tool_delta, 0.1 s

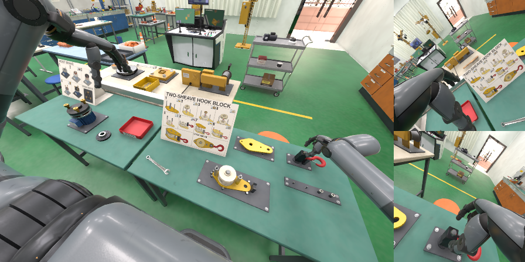R 565 550 380, -12 99 8, 52 0 85, 33, tips 17 13 123, 27 80 125, 6 44 75, -13 40 67. L -273 191 425, 0 100 0, -40 0 -92, 96, tips 17 13 122, 29 -106 123, 6 -107 125, -18 -107 121. Base. Camera 1438, 0 73 68, 100 0 0

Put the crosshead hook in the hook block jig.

R494497527500500500501t500500500i500500500m500500500r500500500 L500500500 B500500500
